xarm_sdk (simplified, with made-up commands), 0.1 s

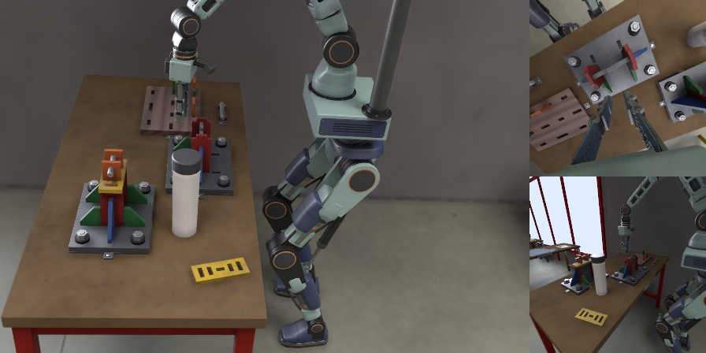R 489 91 932, 2 0 -100, 18 98 0, 27. Base. Camera 456 1716 1839, -12 -82 -56, -99 8 10
arm.set_servo_cartesian([488.8, 91.5, 931.8, 179.8, 1.1, 169.4])
arm.set_gripper_position(167)
base.move(0.0, 0.0, 0.0)

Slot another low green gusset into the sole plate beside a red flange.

arm.set_servo_cartesian([495.7, 38.4, 942.8, 179.8, 0.4, 157.9])
base.move(0.1, 0.2, 0.0)
